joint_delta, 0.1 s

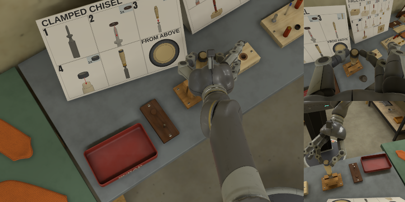R joints -74 52 -71 126 43 -2 112, 655 -28 1046, 67 -50 -55, -60 -80 1, 27, tips 0 -26 175, 30 102 174, 0 25 178, -30 96 176. Torso joints 790. Camera 333 425 2106, 28 -23 -93, -66 -76 -1

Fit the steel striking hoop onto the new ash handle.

R499500499500500500500506t500496500i500500500m500502500r500499500
